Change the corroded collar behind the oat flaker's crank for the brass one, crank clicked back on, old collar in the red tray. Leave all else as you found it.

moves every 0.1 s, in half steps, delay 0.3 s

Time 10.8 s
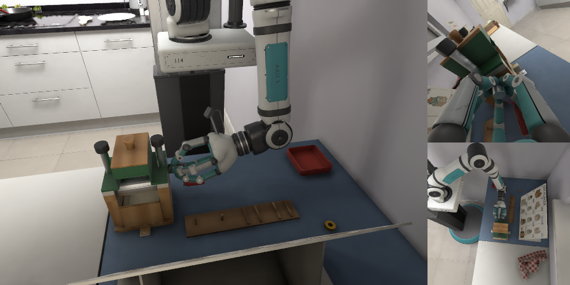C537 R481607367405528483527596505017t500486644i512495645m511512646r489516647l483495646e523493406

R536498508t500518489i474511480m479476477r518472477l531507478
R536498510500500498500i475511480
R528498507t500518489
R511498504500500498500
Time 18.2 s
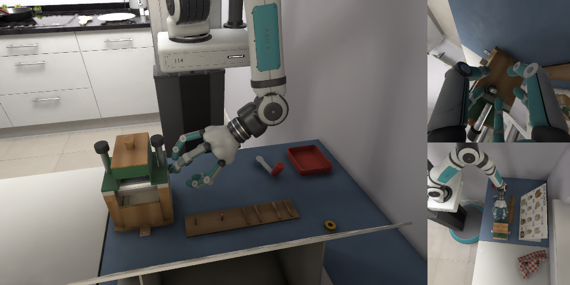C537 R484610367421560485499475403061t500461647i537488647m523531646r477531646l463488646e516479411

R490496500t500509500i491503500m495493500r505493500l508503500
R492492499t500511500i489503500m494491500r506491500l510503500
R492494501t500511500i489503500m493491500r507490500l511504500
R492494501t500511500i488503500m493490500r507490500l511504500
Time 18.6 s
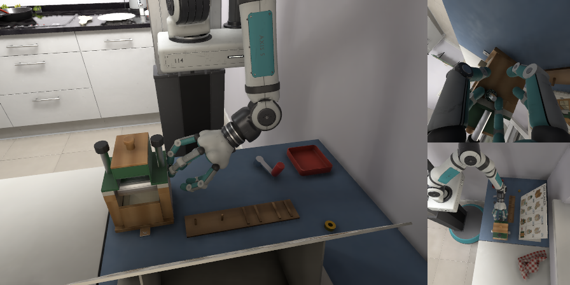C537 R482612367421560485499475403053t500466647i533490647m521528647r480529647l467489647e514480410

R492494499t500505500i494502500m497496500r498501500l500501500
R492494499t500505500i495502499m497496500r496502499
R492494499t500502499i497501498m498498499r501494498l504504498
R490494500i497501498l505504499
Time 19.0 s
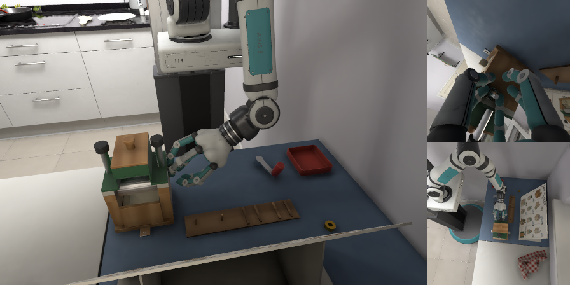C537 R480611366421560485499475403031t500479647i521493647m513518647r487523648l476490647e513479411

R490494500
R492496501
R492498501m500499499
hold
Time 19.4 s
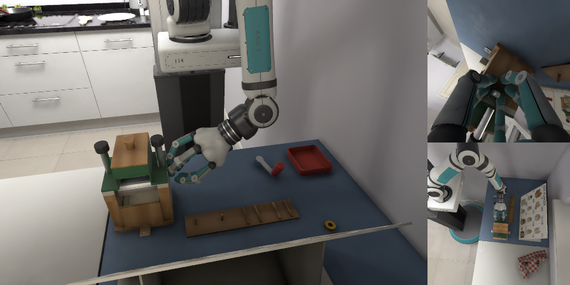C537 R480610366421560485499475403026t500481646i518494645m512517646r490521646l480489646e513478411

hold
R507500505t500501499i498501499m499499499r498494499l501506499
R521500506i497501499m499499499l502506499
R532500507r499493498l503506498
R534498508m499499500
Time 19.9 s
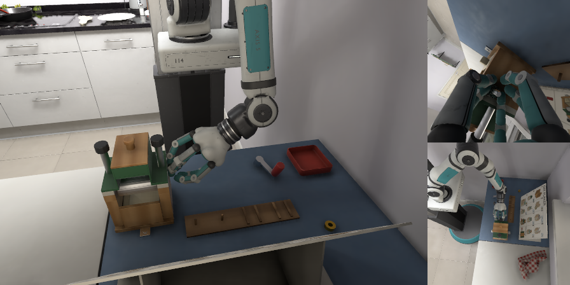C537 R480610366421560485499475403025t500481646i517494645m511515645r491521646l480489646e513478411

R534498508m499499500
R534498508
R544494510499500496500
R555488515496502491500
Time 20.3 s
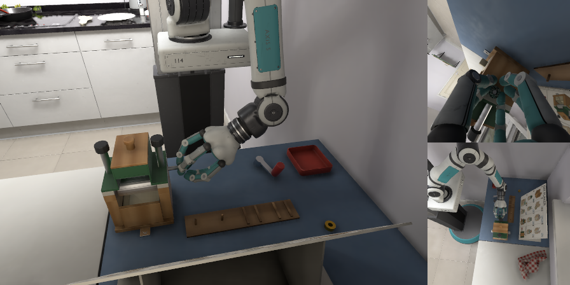C537 R487610368421560485499475403024t500482645i515495644m510514645r491521646l480489646e517479413

R567488523492504475500
R570490530486508458500
R571490534485510448500
R571492534484512446500
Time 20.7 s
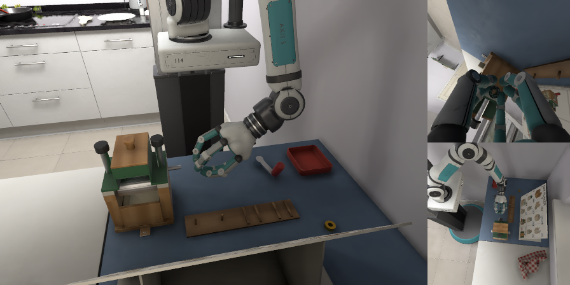C537 R498609370424563485497473404023t500482645i515495644m510514644r491521646l480489646e521477416

R573492534484516446500
R575492535486518444500
R577492535488518443500
R577494535490518445500
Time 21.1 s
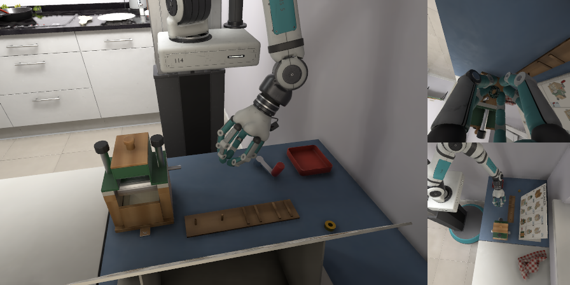C537 R516608378454587480476466409023t500482645i515495644m510514644r491521646l480489646e516463429

R578494537492520445500
R580494539494520444500
R584494540496520444500
R586494540498522445500
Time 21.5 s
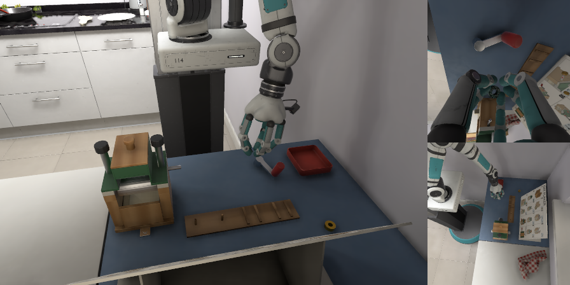C537 R535607385489597477451474417023t500482645i515495644m510514644r491521646l480489646e512456438

R591494541500522445500
R593496542502522445500
R591498545504520444500
R589500541505518448500
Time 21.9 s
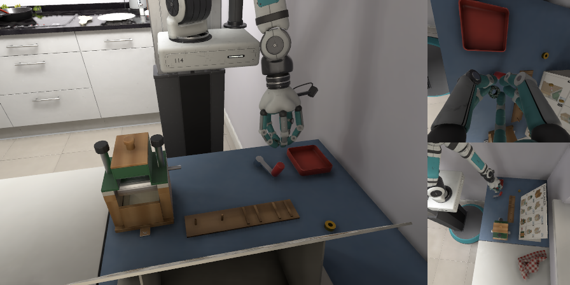C537 R552605392518595474434493425023t500482645i515495644m510514644r491521646l480489646e511454442

R570514530504512463500
R548528516502508477500
R527534503502504487500
R514532498
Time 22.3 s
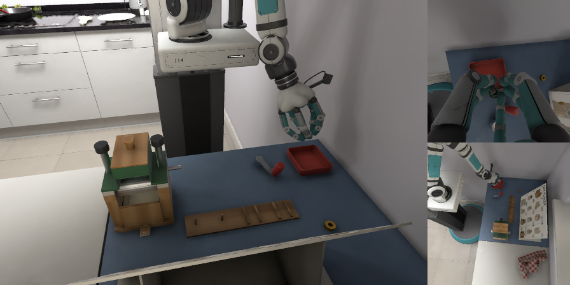C537 R574606401549582472427522436023t500482645i515495644m510514644r491521646l480489646e519458441

R506520497
hold
hold
R496498503
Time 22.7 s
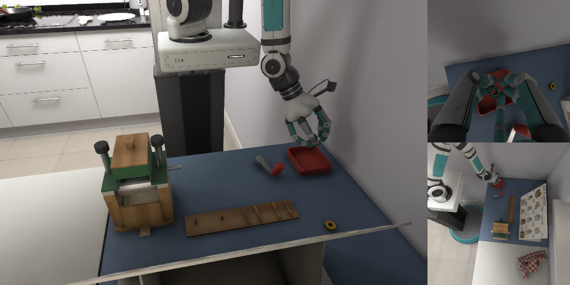C537 R579612401553580471427526437023t500482645i515495644m510514644r491521646l480489646e525464436

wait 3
R500500500
R505512495500502500500
R512526488500506500500
R517536481500510498500
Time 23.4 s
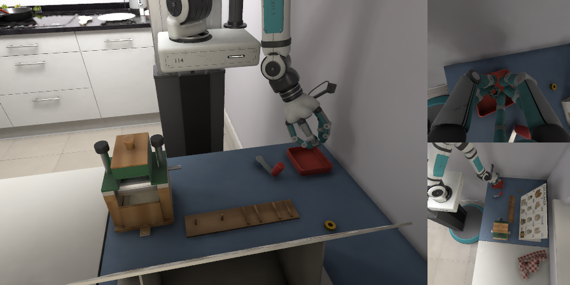C537 R579613401553580472427526437023t500482645i515495644m510514644r491521646l480489646e526464436

R517540481500512498500
R512536486500508500500
R505528493500504500500
R500522498
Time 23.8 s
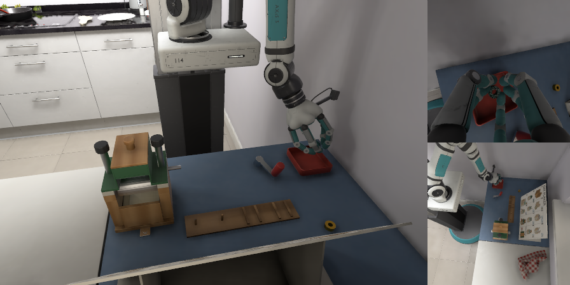C537 R582619397552579469424527441023t500482645i515495644m510514644r491521646l480489646e532471432

R498520500
R498512500
hold
hold
